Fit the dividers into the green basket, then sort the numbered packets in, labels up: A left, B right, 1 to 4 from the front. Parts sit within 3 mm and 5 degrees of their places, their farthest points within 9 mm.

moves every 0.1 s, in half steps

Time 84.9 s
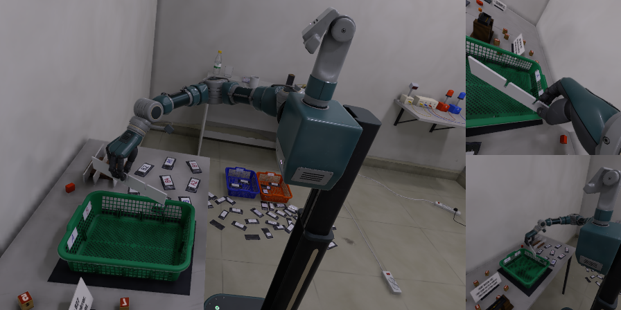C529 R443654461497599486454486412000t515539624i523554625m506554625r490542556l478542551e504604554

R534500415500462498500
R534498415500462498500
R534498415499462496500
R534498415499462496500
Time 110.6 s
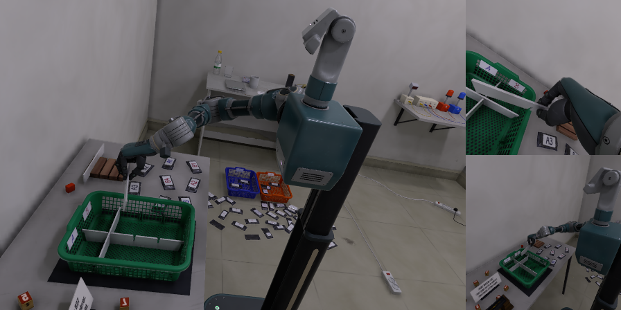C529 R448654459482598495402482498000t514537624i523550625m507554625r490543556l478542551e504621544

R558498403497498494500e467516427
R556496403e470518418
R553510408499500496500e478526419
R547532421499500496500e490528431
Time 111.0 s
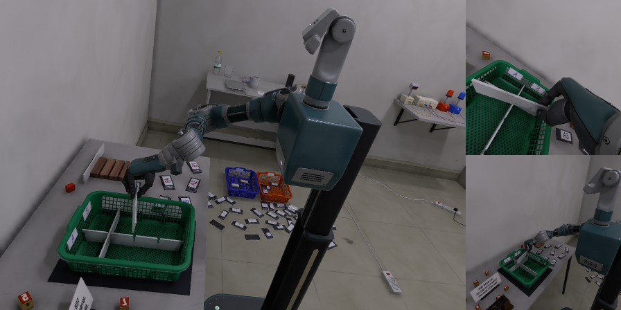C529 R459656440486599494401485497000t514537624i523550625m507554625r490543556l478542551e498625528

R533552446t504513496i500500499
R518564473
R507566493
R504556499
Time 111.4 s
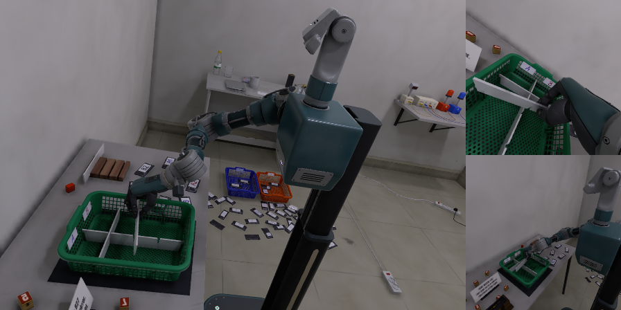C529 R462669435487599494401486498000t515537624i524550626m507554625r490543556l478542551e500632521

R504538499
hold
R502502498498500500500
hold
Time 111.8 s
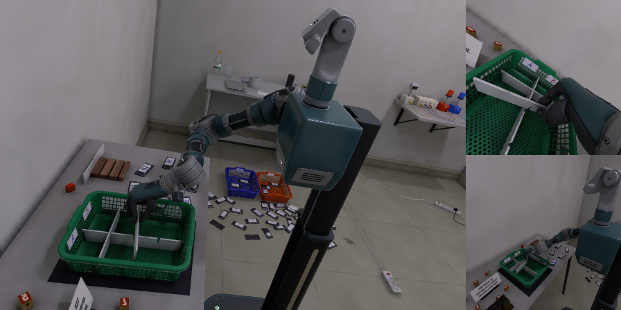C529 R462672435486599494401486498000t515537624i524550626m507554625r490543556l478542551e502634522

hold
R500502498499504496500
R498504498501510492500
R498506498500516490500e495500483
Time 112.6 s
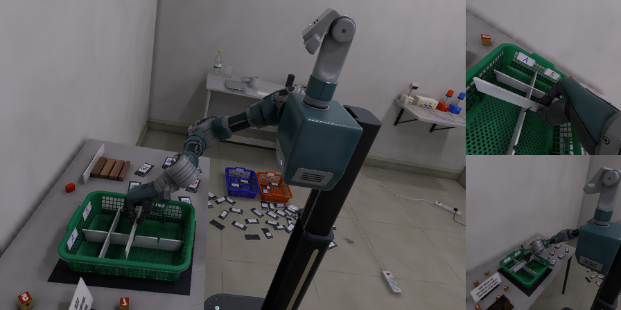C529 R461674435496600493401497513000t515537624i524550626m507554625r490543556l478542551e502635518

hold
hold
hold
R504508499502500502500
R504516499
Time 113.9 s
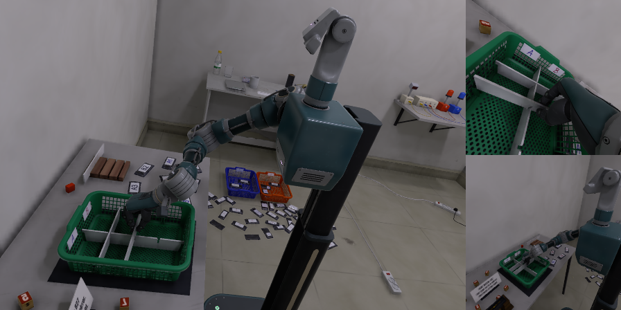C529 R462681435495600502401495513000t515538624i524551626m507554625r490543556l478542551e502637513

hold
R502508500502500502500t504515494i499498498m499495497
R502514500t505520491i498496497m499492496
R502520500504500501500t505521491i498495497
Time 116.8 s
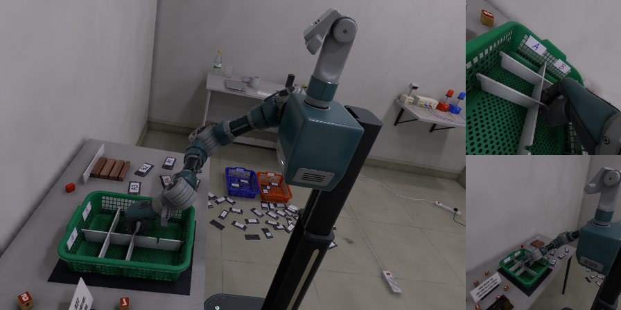C529 R462688434494600504401494513000t513540623i524551625m505554624r490543555l478542551e503639512

R502502502t500499500m501501500
Rt500499500i500502500m500502500
R504498501t500499500i500502500m499502500
R502476500t500496500i500507500m499505500r500499501l500499501
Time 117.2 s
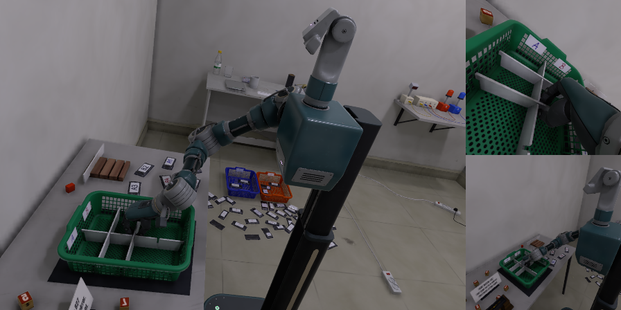C529 R462688435495600504401494513003t513537623i523554625m506557625r490543555l478542551e504639512

R502450500t501495500i500507500m500505500r500499502e484480503
R502420498t501497501r500498506l500499504e476470502
R500402500m501501501r500499504l501497505e474464500
R490396514r500499507l501499506e476460512
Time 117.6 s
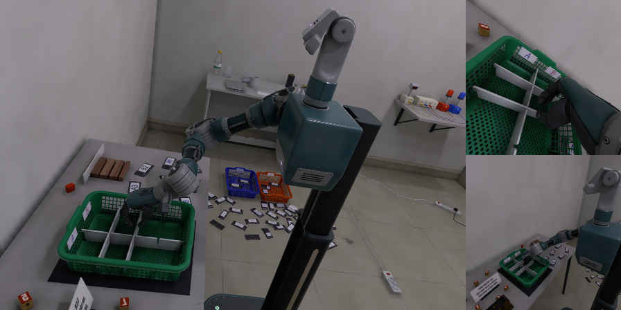C529 R462674435494600504401494513013t514533624i523560625m506561625r490541560l478540554e500634513

R477406532500498502500t501500500r500499505l501500503e479458530
R462436559501496504500r500499504l500501503e489464557
R448468578501496506500i500501500l500500502e503472577
R441490591499496506500r500500501e515476587
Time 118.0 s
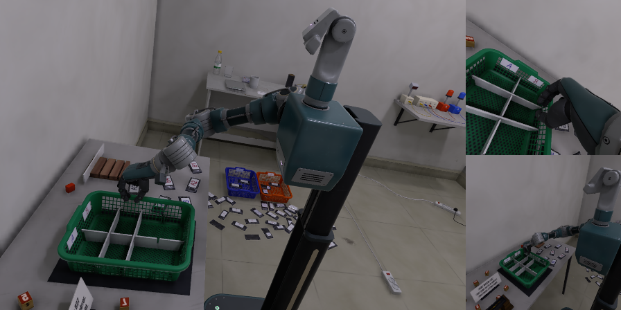C529 R454660446492600504401492511013t515533624i523561625m507561625r490540565l478540559e497627523

R439496592499496506500e521478588
R441500591499494506500e524478583
R440500589501494506500
R441500591501496506500
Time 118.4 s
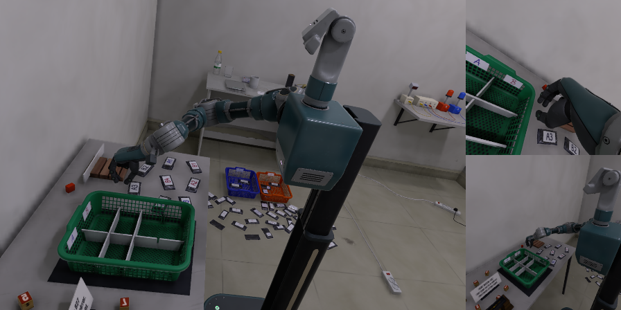C529 R441660465488599503401487507014t515533624i523562625m507561625r490540566l478539559e502622540

R441500591499496506500
R441500591499496508500
R441500591499494508500e529476552
R441500591501494506500e526474546
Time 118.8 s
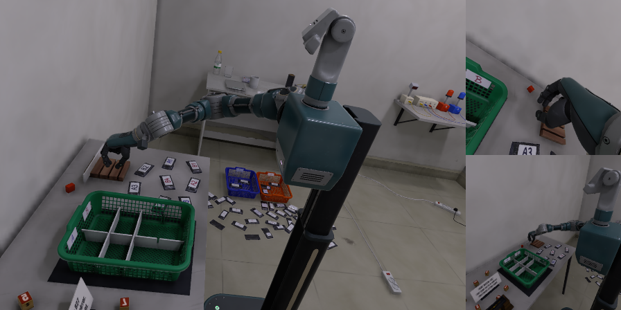C529 R428660484483598502402483504014t515533624i523562625m507561625r490540566l478539559e508618552

R439498592499496506500e523476539
R439498592499496508500
R439498592499494508500
R441500591501494506500
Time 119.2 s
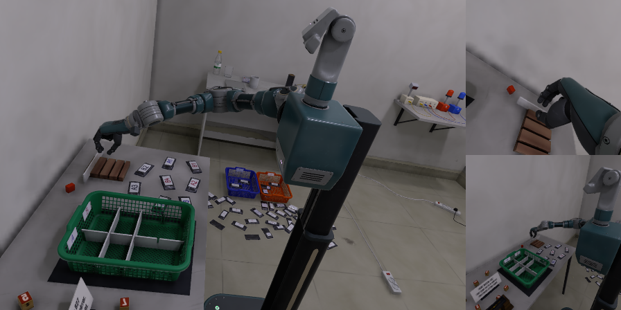C529 R415659504478598501402478500014t515533624i523562625m507561625r490540566l478539559e513614559

R440502589501496506500
R442510587499496508500
R449526580499496508500
R463552559
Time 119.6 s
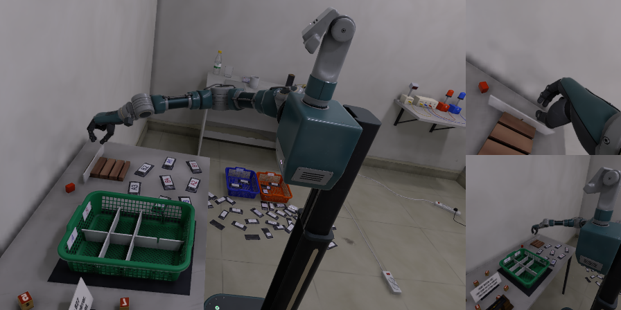C529 R403662522474596500404474497014t515533624i523562625m507561625r490540566l478539559e514613560

R479572532500498502500e491520481
R492570510e490522479
R500552502e495520485
R504526497500500502500
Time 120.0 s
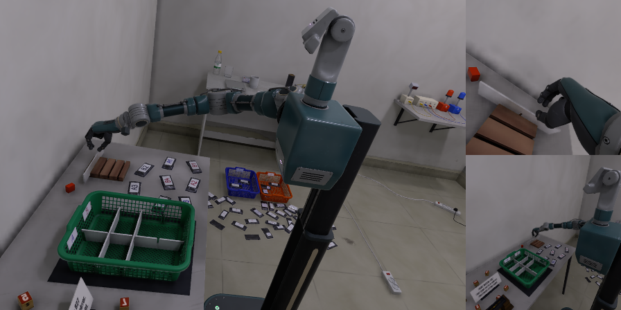C529 R400675527473596499404473496014t515533624i523562625m507561625r490540566l478539559e512617557

hold
hold
hold
R506506497
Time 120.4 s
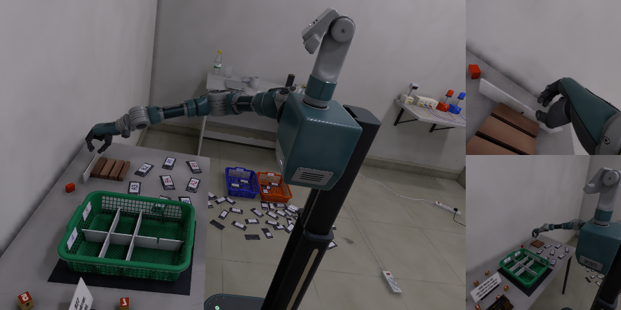C529 R400676527472596500404472497014t515533624i523562625m507561625r490540566l478539559e512617556

R508516497500502500500
R506522497
R504522497
R504522497
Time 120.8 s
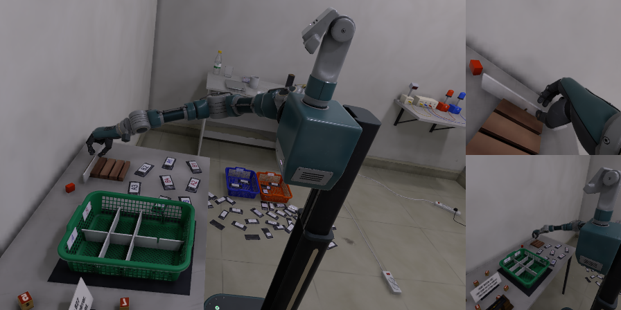C529 R400681527472596500404472497014t515533624i523562625m507561625r490540566l478539559e513619555

R504524497
R502522498500500500500
R502520498
hold
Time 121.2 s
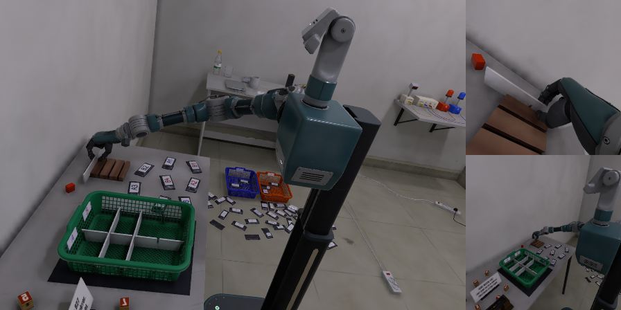C529 R400686527473596500404473497014t515533624i523562625m507561625r490540566l478539559e512622554

R504504497
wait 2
Rt500502500i500498500m500497500
Rt500504500i500496500m500495500
Rm500494499
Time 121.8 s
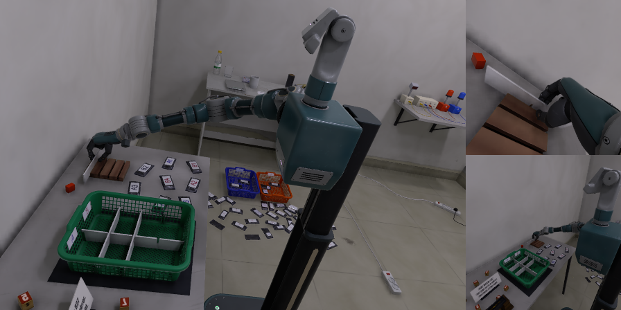C529 R400686527473596500404473498010t515534624i524560625m507558626r490540566l478539559e513622553

Rt500504500i500496500m500494499
Rt500504500i500496500m500495500
Ri500496500m500496500
Rt500499500i500496500m500501500
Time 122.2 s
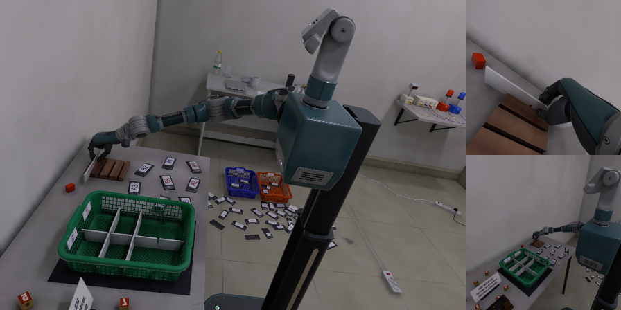C529 R400686527473596500404473497002t515537625i524555625m507554626r490540566l478539559e512622553

Ri500495500
Rt500505499i500499500m499497499
Rt501511497i499498498m499494498r500500498l501500498
Rt501514495i499497497m499492497r500500497
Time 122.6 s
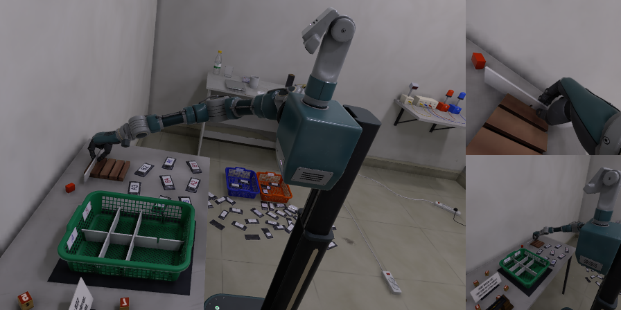C529 R400686527473596500404473498001t515538625i524553625m506553626r490540566l479539559e512622553

Rt501512496i499496498r500500497l501500497
Rr500500497
Rr500500497l500500498
Rr500500497l500500498
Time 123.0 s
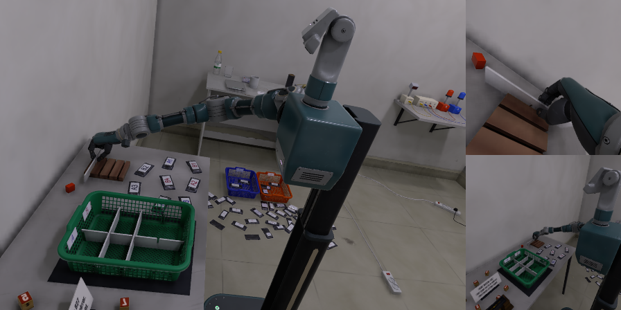C529 R400686527473596500404473497000t515538624i524553625m506553625r490540561l479540555e512622553

hold
R502494498r500500497l500501498
R502482498
R502468498r500501498l500501498
R504456499
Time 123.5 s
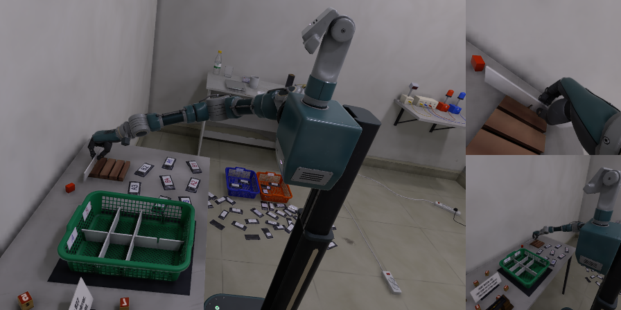C529 R400683527473596500404473497000t515538624i524553625m506553626r490540558l479541553e513621554

R504444497
R504424497r499501499l500501499
R507406491e500456524
R522400476500500498500e505454528
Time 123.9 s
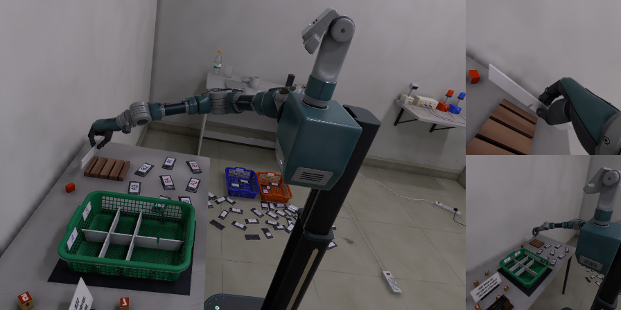C529 R401669526472596500404472497000t515538624i524554625m506552625r490541557l478542552e513615559

R539410457r500501499l500500499
R558436435497500496500
R568462423
R574484414499500496500
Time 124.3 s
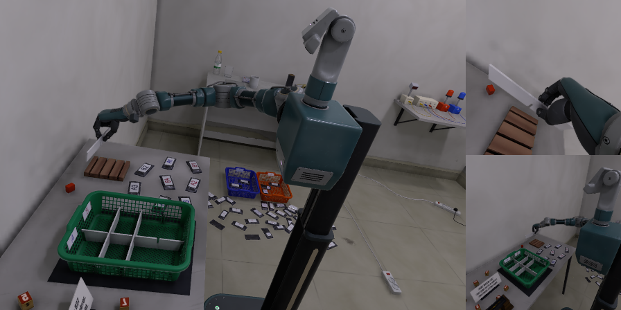C529 R411655515474597498403474498000t515538624i524554625m506552625r490542556l478542551e516611563

R576494414499500496500
R578500411497500496500e499508496
R578498413497500496500
R578498413497498494500
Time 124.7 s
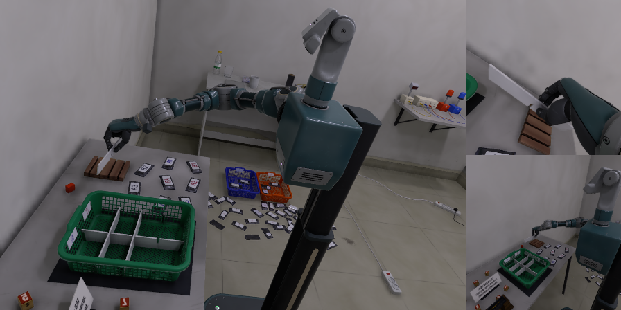C529 R426654497476597498403476498000t515538624i524554625m506552625r490542556l478542551e516613562

R576498412
R576498412499500496500
R576498412499500496500
R578500413499500494500e475522462
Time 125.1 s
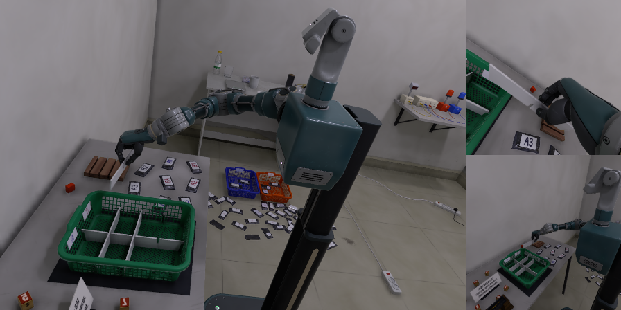C529 R442654480479598497402479498000t515538624i524554625m506552625r490542556l478542551e513618557

R576498414e472522458
R576496414497498496500e471524448
R576498412497498496500e471528440
R576498414497500496500e470528432
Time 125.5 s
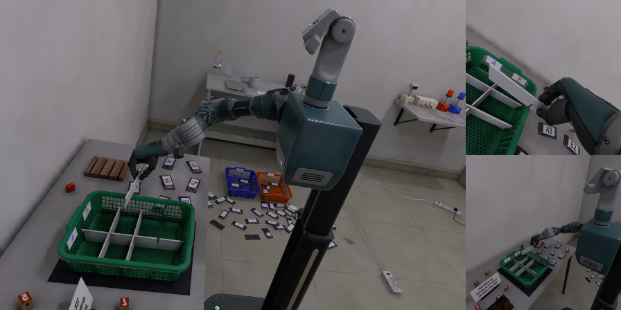C529 R455654464482598495402482497000t515538624i524554625m506552625r490542556l478542551e507623546

R576498414499500496500
R576500414499500496500
R574502414499500494500
R568518423
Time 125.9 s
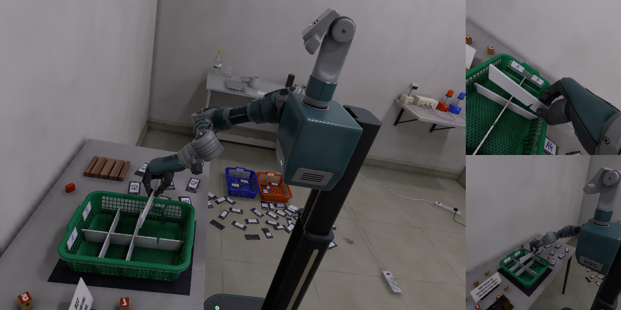C529 R473655444485599494401485498000t515538624i524554625m506552625r490542556l478542551e502630529

R556540438497498496500e500530443
R534560464
R516568485
R506562497
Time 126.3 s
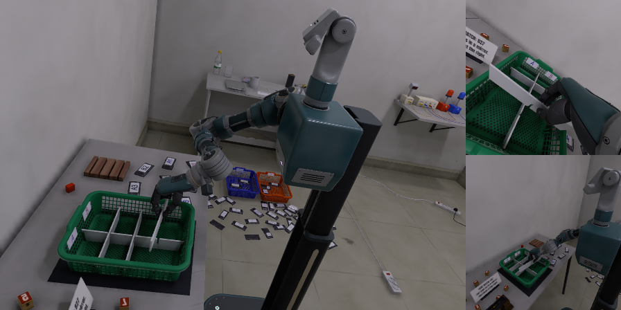C529 R480665436487599493401487497000t515538624i524554625m506552625r490542556l478542551e504636521

R502550500
R502528498
hold
hold
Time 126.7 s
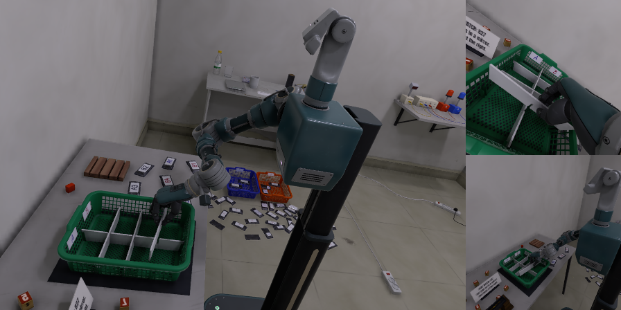C529 R480672436487599493401486497000t515538624i524554625m506552625r490542556l478542551e506639522

hold
R502504500502496500500t500511496r500501500
R500508500504494499500
R500512498506492497500
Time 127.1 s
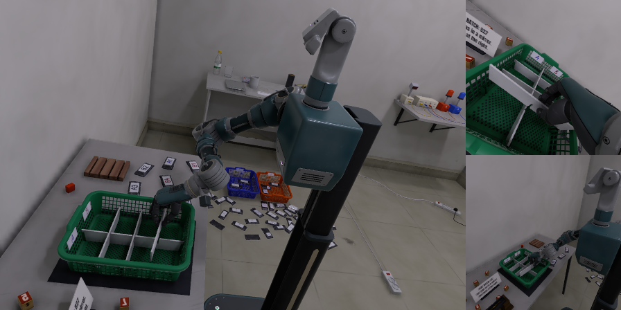C529 R480673436487599494401487495000t515538624i524554625m506552625r490543556l478542551e506639523

R500512498504490497500e495490507
R500514498504492497500e497492507
R500516500e501496504
R502516498
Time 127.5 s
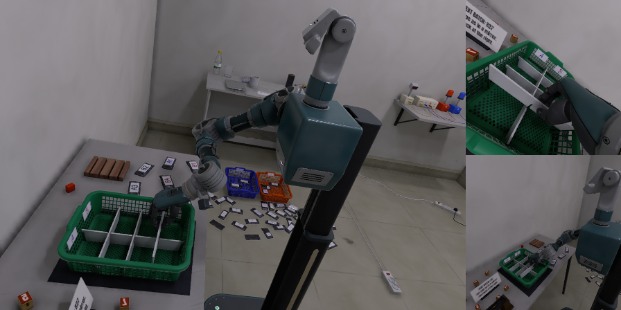C529 R480677436489599496401489490000t515538624i524554625m506552625r490543556l478542551e505638524

R503516495502500502500
R503514493506500501500
R503514493508500501500
R501512494510500500500
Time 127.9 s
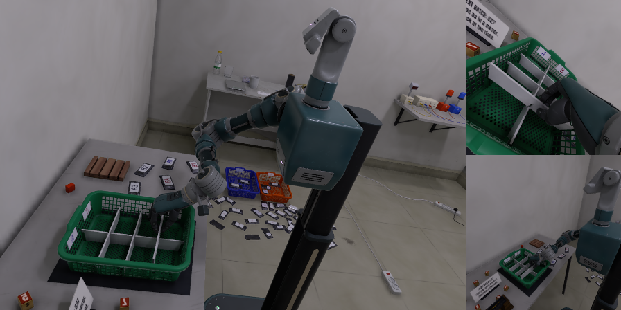C529 R480679436489599500401489489000t515538624i524553625m506552625r490543556l478542551e506638522

R501512496510500500500
R501510496
hold
hold
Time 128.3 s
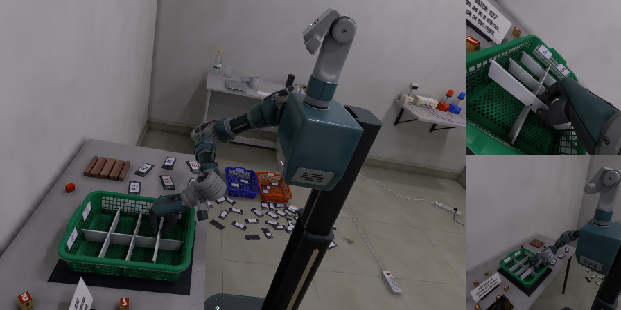C529 R480681435489599504401490489000t515538624i524553625m506552625r490543556l478542551e505639520

hold
R502500498499504508500
R502498498500506514500
R504496497502504512500
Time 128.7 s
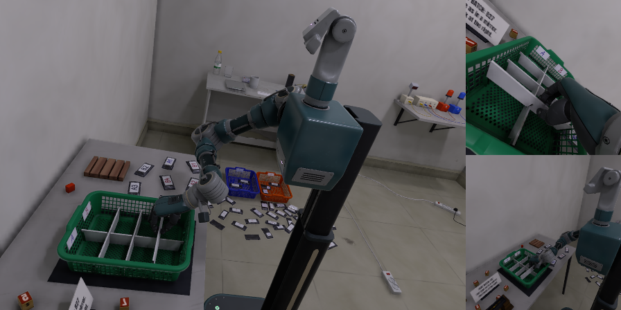C529 R480681435483599504402484491000t515538624i524553625m506553626r490543556l478542551e506640519

R502498498505500505500
R501500496506500501500
R501502496506500501500
R501504496506500501500
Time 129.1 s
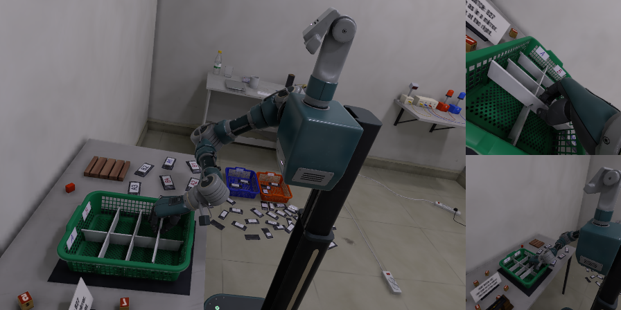C529 R480681435482598508402483491000t515538624i524553625m506552626r490543556l478542551e505640517

R502506498
R502504498504500499500t500511497m500493496
hold
hold
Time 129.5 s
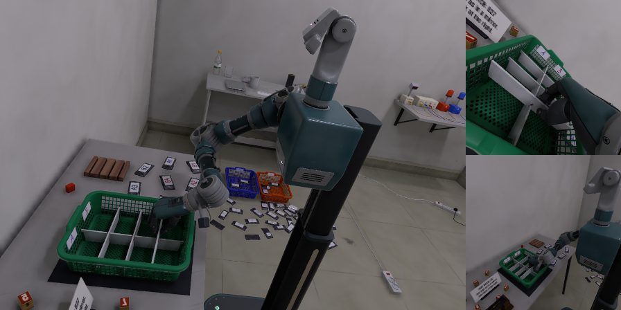C529 R480681435483598510402484490000t515538624i524553625m507552625r490543556l478542551e505640516

hold
R502508498t500513496i498495498m498492496
R502514498502500500500t501518493i498492497m498490494
R502520498504500499500t501519493m499489494e497500496
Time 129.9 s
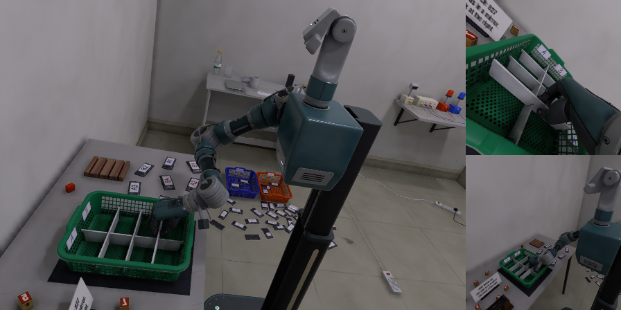C529 R480683435483598510402484490000t515539624i523553625m506552625r490543556l478542551e505640516

R502522498504500499500t501519492m499488493
R502520498i498491497
R504520499
R502516500
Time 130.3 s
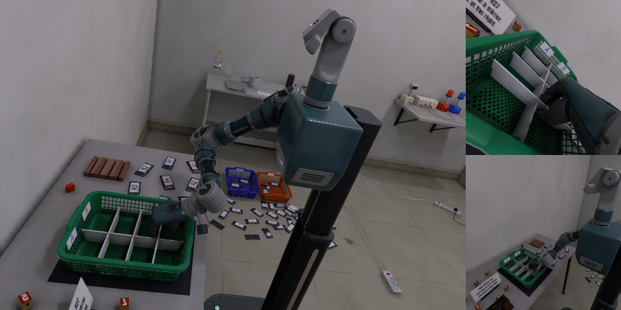C529 R480686435483598511402484490000t514539624i523553625m503552625r490543556l478542551e506641515

R502516500t502519493m502487493
R502516500
R504516499
Rm500489493
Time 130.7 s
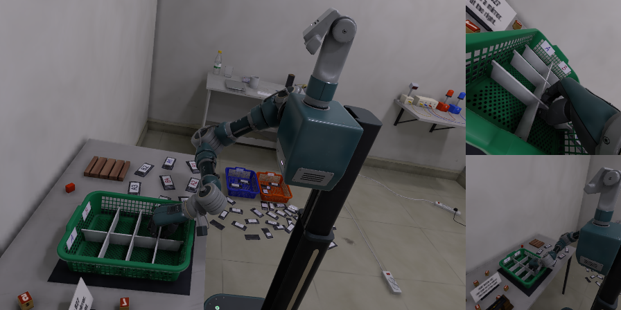C529 R480688435483598511402484490000t514539624i523553625m506552625r490543556l478542551e506641515

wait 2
R504506499t501510497i499496498m500494497
R502500500t500499500i500499500m500500501
Ri500501500m500501500
Rt500498500i500501500m499501500
R504500497t500498500i500502500m500502500
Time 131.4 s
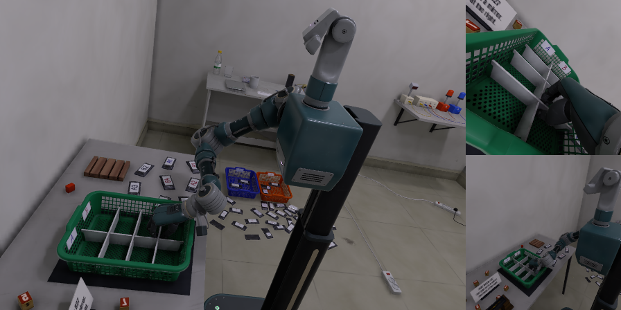C529 R480688435483598512402484490002t514537624i523554625m506554625r490543556l478542551e506641515

R504496497t500498500i500503500m500502500
R504476497t500495500i500507500m500507500r500498503l500499503
R502450498t500497500i501508500r500497504e484480501
R500422498i501505500m500505500r500498506l501498506e476470500
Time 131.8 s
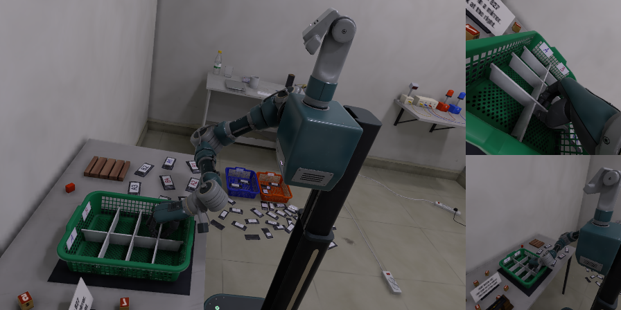C529 R480685435483598512402484490010t514533624i523559625m506558625r490542558l478541552e505640515

R500406502500496500500i501501500r500500504e474466500
R500410514504484499500t501500500i500499500r500500503l500500503e473460523
R499428531506474501500r500500502l500500502e478454548
R497454539508466501500r500500502
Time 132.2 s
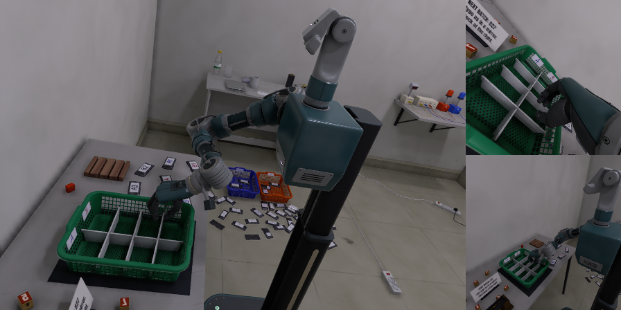C529 R480667437482598512403485482014t515532624i524561625m506561625r490540563l478540557e500632519

R497474541508462501500r500500502
R497490539508462501500r500500502l501500501
R499496539508462499500
R499500539508462499500
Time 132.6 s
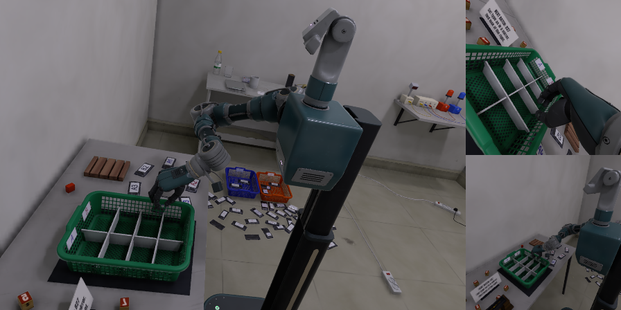C529 R478662447479597512412486454014t515532624i524561625m506561625r490540566l479539559e501624535

R499500539508462501500l500500501
R499500539508462501500
R499500539508462501500
R499500541508462499500e530448568
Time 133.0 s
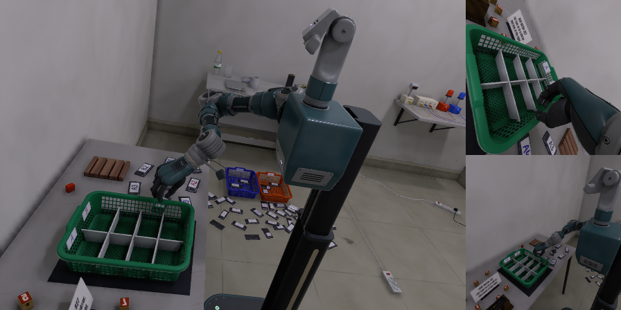C529 R478662454476596511426489434014t515532624i524561625m506561625r490540566l479539560e506616550

R499502541508462499500
R497502541508462501500
R497506541508462501500
R497508543508462499500
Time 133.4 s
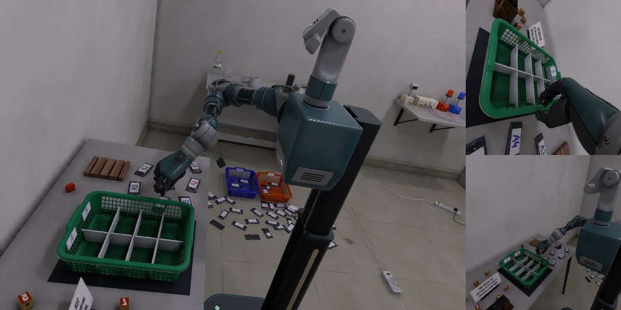C529 R476663464472596509449494414014t515532624i524561625m506561625r490540566l479539560e512606561

R498514545506462499500
R496526549506462499500
R495540554508464501500
R495560552506472501500
